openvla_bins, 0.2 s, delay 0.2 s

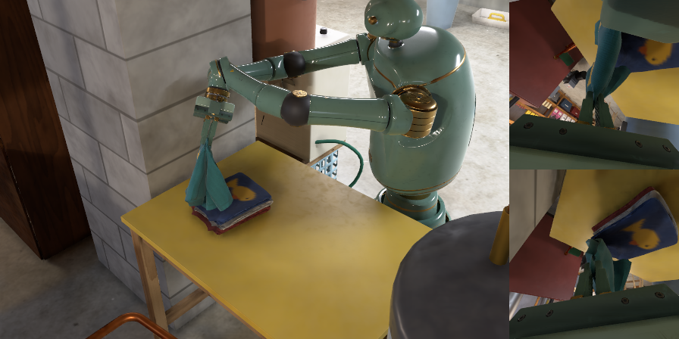R -155 -86 1697, -22 97 -2, 97 22 13, 7. L -138 -83 1571, -21 98 -2, 97 21 11, 6. Base. Camera 1098, -3 -82 -58

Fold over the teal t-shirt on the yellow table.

128 128 128 128 128 128 11 128 128 128 128 128 128 11 128 128 128
